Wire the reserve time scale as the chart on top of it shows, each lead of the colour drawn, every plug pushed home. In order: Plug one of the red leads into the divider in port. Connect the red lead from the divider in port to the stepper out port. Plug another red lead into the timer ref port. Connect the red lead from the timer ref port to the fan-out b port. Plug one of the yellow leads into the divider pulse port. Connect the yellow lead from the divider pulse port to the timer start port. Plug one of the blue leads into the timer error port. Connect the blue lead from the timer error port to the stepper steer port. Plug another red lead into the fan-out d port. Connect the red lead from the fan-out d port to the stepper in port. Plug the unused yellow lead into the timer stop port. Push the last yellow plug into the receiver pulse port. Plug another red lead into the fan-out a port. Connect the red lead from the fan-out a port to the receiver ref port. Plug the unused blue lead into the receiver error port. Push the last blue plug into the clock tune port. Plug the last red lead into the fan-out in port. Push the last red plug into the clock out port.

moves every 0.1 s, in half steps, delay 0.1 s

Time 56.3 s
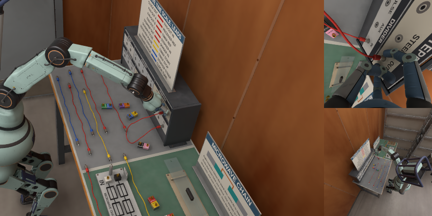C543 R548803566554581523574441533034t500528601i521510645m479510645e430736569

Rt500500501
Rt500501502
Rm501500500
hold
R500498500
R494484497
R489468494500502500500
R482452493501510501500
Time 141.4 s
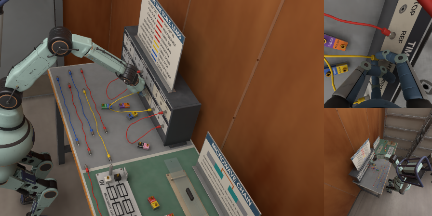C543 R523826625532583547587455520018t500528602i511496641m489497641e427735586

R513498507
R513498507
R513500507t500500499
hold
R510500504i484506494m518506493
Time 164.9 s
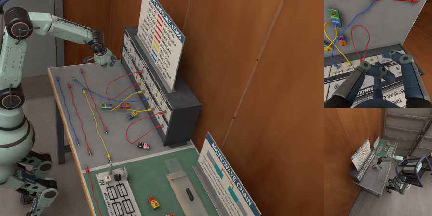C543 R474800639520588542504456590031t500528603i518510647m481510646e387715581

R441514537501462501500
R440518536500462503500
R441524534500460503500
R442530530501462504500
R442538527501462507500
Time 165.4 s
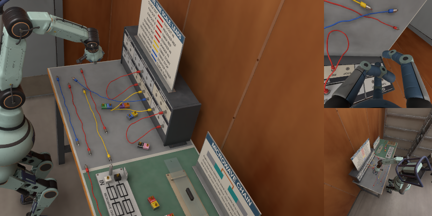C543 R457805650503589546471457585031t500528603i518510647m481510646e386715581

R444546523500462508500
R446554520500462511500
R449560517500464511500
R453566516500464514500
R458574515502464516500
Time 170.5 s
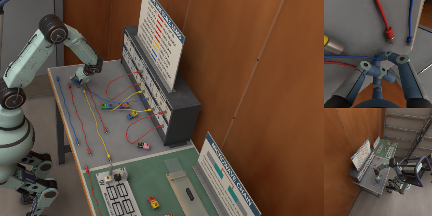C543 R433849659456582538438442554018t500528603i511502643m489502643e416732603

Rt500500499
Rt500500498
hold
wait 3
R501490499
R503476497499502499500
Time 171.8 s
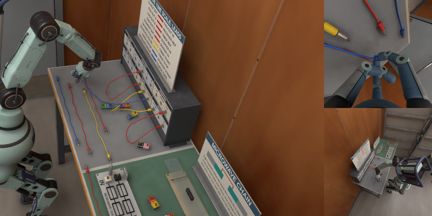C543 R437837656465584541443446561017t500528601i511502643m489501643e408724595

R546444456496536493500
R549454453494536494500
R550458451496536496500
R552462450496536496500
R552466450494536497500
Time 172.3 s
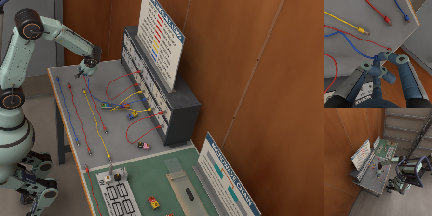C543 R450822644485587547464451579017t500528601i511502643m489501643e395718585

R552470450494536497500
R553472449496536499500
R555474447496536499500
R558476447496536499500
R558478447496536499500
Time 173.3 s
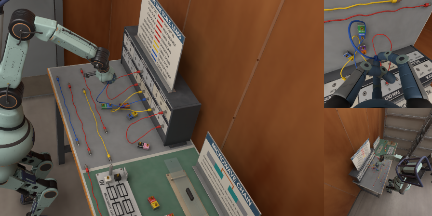C543 R481808614517590540523457587017t500528601i511502643m489501643e392716580

R563482441499536499500
R565480443499536499500
R567482440501538499500
R569482439501538499500
R572482439501536499500
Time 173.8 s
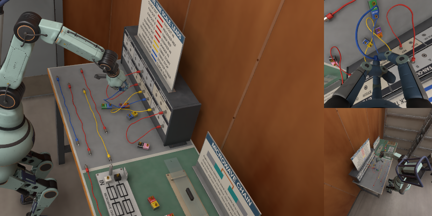C543 R499802597529590532552457574017t500528601i511502643m489501643e398718579

R574482439501536496500
R576484437503536494500
R579486440504536496500
R584498451504534499500
R583512467504530499500
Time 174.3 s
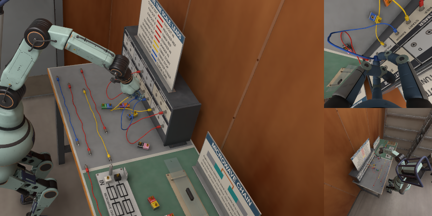C543 R519797580540588523572454551017t500528601i511502643m489501643e410723576

R569522489504522499500
R551524511506512500500
R534516517
R523508514501502499500
R510504507
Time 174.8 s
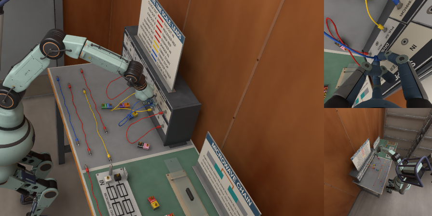C543 R536802577543588520580452536017t500528601i511502643m489501643e424731575

R504500501
hold
hold
R503500503499500501500
R507500507497498503500
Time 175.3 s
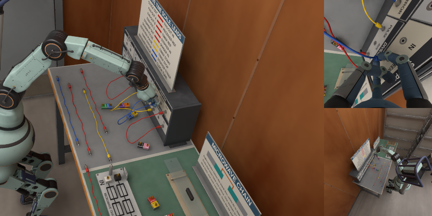C543 R538802578544588520580452536017t500528601i511502643m489501643e425732575

R510500507
R511500506
R511500506
R511498506499500501500
R513500507
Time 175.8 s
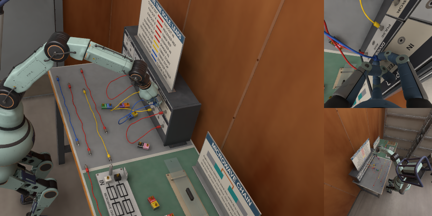C543 R540802579542589519580453537017t500528601i511501642m489500643e428734575

R517500508
hold
R509502503
hold
hold
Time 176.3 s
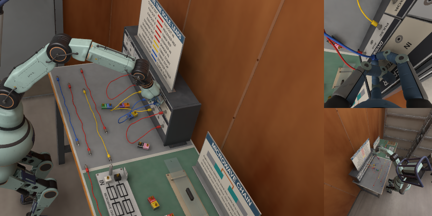C543 R542802580542589518581455537018t500528601i511498641m490497641e430736576

R506502503
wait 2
R509502503
R511502503
R514502506
R516502507
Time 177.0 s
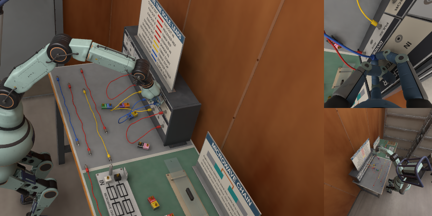C543 R542802580542589518581455537018t500528601i511497641m490496641e431736575

Rt500500501
Rt500500502i480505492m519506492
hold
Ri481506492
R511504506
R513506504t500500498
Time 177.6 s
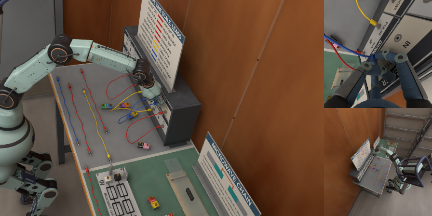C543 R543802580541589518581455537019t500528603i511494640m490494640e431737576

R514506506
R517506506
R518504507
R514502506
R516500507t500499499
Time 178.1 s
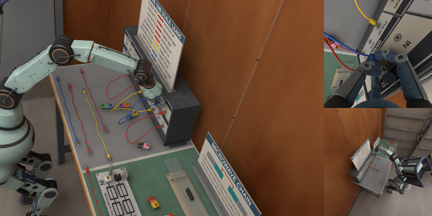C543 R544802581541589519581455537019t500528600i511494640m490494640e433738576

Rt500498497
Rt500498496
R507502501
R497504497t500501503
R490504496t500502502
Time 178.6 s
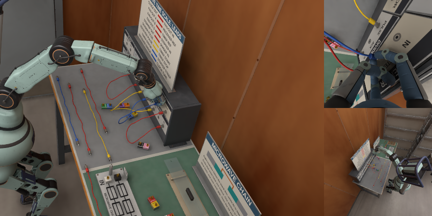C543 R544802581541589519581455537018t500526596i512493639m490493639e433738576

R489504494
R493502496
R496502499
hold
hold
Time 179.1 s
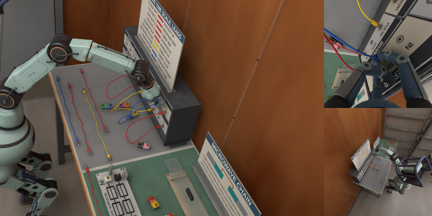C543 R542803580542589519581454537017t500528598i511501642m490501642e430736575

Rt500501504i493501496m507501496
Ri508505499m492505499
hold
Rt500500501i509504498m491504498
Rt500500499i508505502m491506502
Ri503504504m496505504
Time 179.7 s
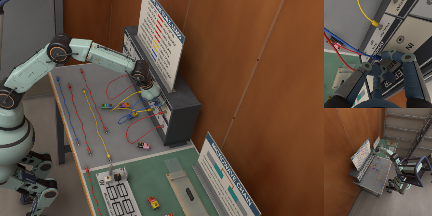C543 R542803580542589519581454537029t500529602i519506640m482506640e430736575

Ri498502504m501503504
Ri496501503m503501503
Ri497501502m502500502
Rt500500501
Rm501500501
hold
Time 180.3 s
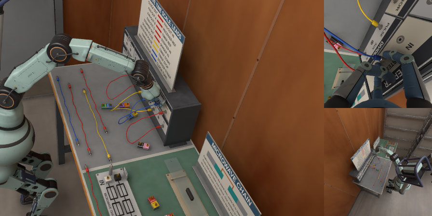C543 R542803580542589519581454537032t500529602i518511646m481510646e430736575

R499498499t500500501
R494484497
R487468493500502500500
R480456492500512500500
R474450492500522500500
R473448490500530500500
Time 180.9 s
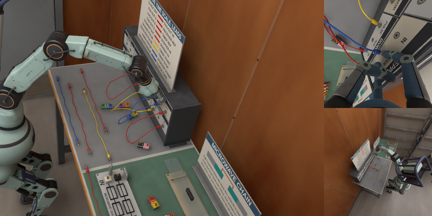C543 R539795578543589516583454532031t500529603i518511646m482510647e427733576

R473454490500534500500
R465466490501536501500
R455482492501538504500
R449500495501538507500
R449516498502536510500
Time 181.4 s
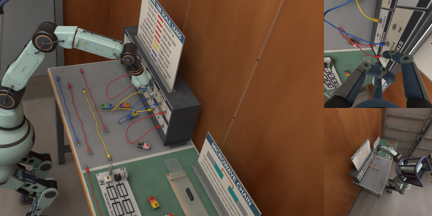C543 R529787576545589502589455503031t500529603i518511646m482510647e415726578

R450526499502536510500
R450532499500536508500
R452534500499536507500
R452538500499538507500
R452540500499538507500
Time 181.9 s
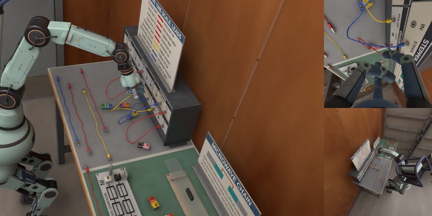C543 R515795575537592489588461472031t500529603i518511646m482510647e407722580

R452544500497538506500
R451546502494538503500
R452548503493536501500
R451552502494536500500
R451554502493538499500
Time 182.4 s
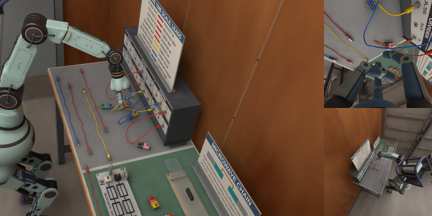C543 R501807575528592474574462444031t500529603i518511646m482510647e403720582

R451558502490536496500
R451564502490536493500
R453568502490534493500
R455574503489534492500
R460580503489534489500
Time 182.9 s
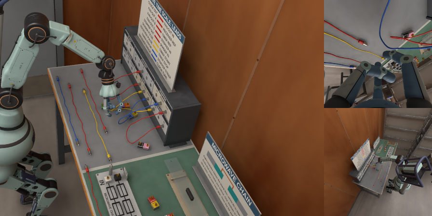C543 R488825575521588457550453427031t500529603i518511646m482510647e404721584

R470580502489530486500
R480570500493522487500
R490554502496514490500
R496528501
R497510500499502499500
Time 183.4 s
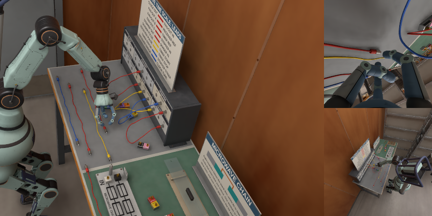C543 R482842575520582446528443423031t500529603i518511646m482510647e414726590

hold
hold
R500514500501496501500
R497528500500494500500
R496530499500494500500
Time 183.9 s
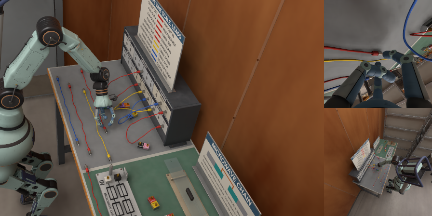C543 R482845575520582446529443424031t500529603i518511646m482510647e415727591

R497522500500494500500
R497518500
R499514501
hold
hold
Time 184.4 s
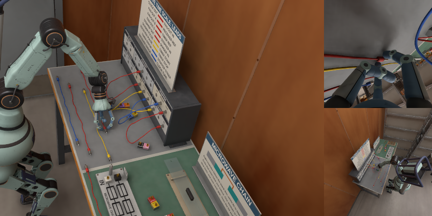C543 R481850575522582447532442425031t500529603i518511646m482511647e418729592

R501500499
Rm499499500
hold
hold
R499500501
R500498503
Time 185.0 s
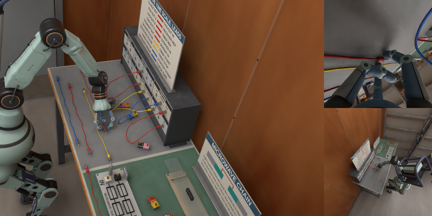C543 R481850575522582447532442425031t500529603i518511646m482511647e418729592

Rm499499501
hold
Rm501500500
hold
Ri492495501m508497499
Ri483490490m518490490
Ri482490490m518490490
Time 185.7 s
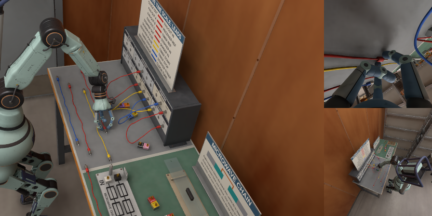C543 R481850575522582447532442425026t500529603i515509647m485509647e418729592

Ri483490489m517490489
Ri482494488m518493488
Ri481496488m519495488
Rm519497489
hold
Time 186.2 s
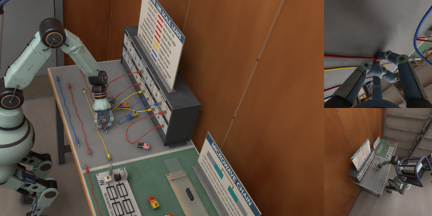C543 R481850575522582447532442425018t500529603i511501642m489501642e418729592

Rt500500499
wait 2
R500490500501498501500
R500476500503496503500
R500456500504490504500
R501440501506484506500
R503420503509476506500
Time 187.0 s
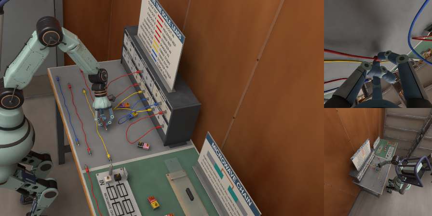C543 R481844575523583449536444425018t500529602i511501642m489501642e413726590

R509404506510470507500
R511400508511466506500
R513406513510466501500
R517414517508466500500
R521418521506464500500
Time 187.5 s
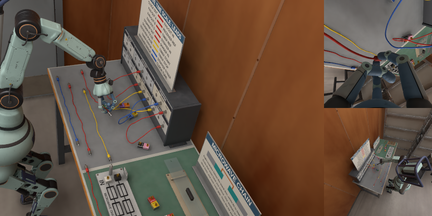C543 R484820578532588465558453433018t500529602i511501642m489501642e394717582

R524426524504462499500
R526436525503464497500
R529440531503464497500
R533446535503462497500
R537454536501462496500
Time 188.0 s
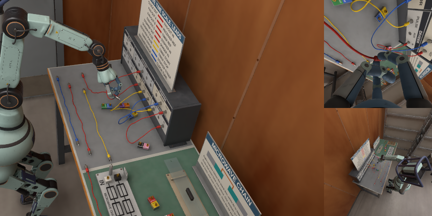C543 R491800585542589482576454455018t500529602i511501642m489501642e385715580

R539460538500462494500
R540464539500464494500
R543468542500464494500
R546478542499462496500
R547488541496462496500
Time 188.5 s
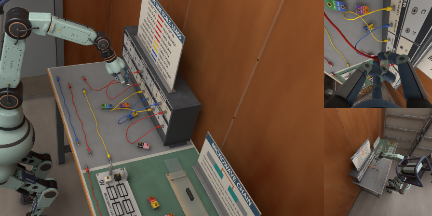C543 R501789597550587498585451484018t500529602i511501642m489501642e388716580

R548508536496464499500
R550528532496464501500
R548546525496464501500
R543556519494464503500
R537550517496468501500
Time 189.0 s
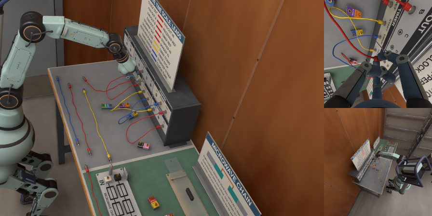C543 R515793606548587511586451516018t500529602i511501642m489501642e402720583

R534538514499476501500
R528524511
R521514510500496500500
R511504506
hold
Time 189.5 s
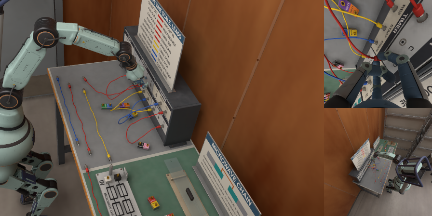C543 R523802610544588518582453532018t500529602i511501642m489501642e413725585

R500500500
hold
hold
hold
R504498501
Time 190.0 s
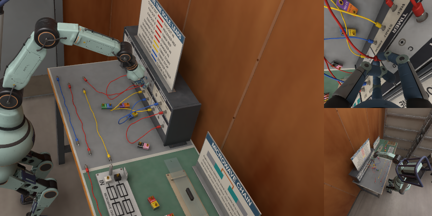C543 R524803610544588518582453532018t500529602i511501642m489501642e414725585

R507498504500498500500
R511500506
R511500506
R511500506
R511498506499500501500
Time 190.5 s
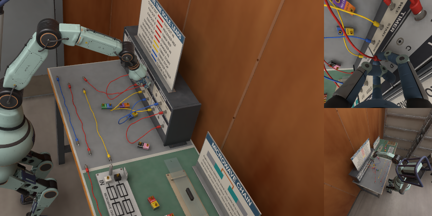C543 R526802611544588518582453533018t500529602i511501642m489501642e416727585

R514500506
R517500506
hold
hold
R506502503
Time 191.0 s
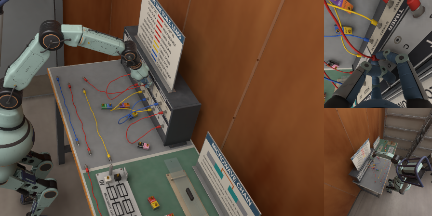C543 R528802612543589517582454533018t500529602i511497641m490497641e418728586

hold
hold
R510502504
R511502506
R513502507
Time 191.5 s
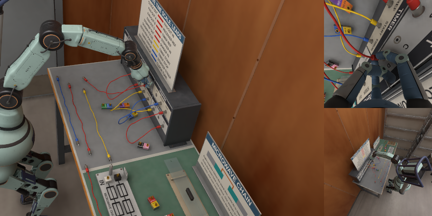C543 R529802612543589517582454533018t500529602i511496640m490496640e419729586

R514502506
R514504506
R514504506
R516502507
R516500507t500500501
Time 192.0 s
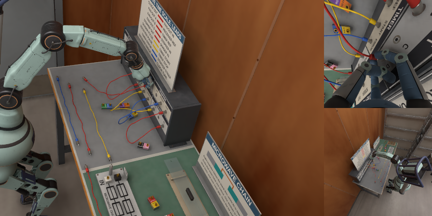C543 R530803613543589517582454534020t500529602i511493639m490493639e420730587

R517500508
Rt500499500
R514500508t500499496
R513500507t500498498
R504502501t500497498
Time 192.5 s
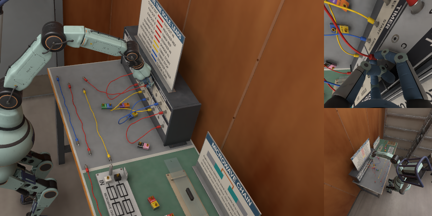C543 R531802613543589517582453533019t500527600i511492639m490493639e421730587

R494504497
R487504496
R486502494
hold
R496500499
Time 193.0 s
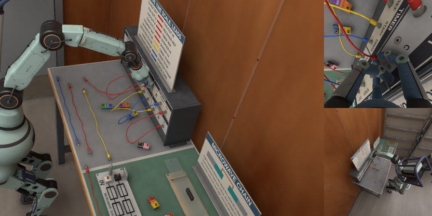C543 R529803612543588517582453533014t500524599i511500642m490500642e419728586

hold
hold
Rt500505503i500502498m499502498
Rt500504500i508505499m492505499
R499500499i509505499m491505499
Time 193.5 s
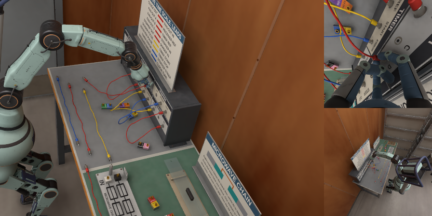C543 R528803612543589517582453533017t500526601i511502641m489502641e418728586

Rt500501499i509504498m491504498
Ri506505503m494505503
Rt500500501i501504504m499504504
Rt500500502i497502504m503502504
Ri497501503m502501503
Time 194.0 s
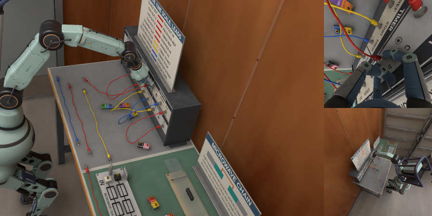C543 R528803612543588517582453533033t500528600i521509643m480509644e418728586

hold
Rt500500501i499501502m500501502
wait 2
R491484497
R482468493499498499500
R466450486497490497500
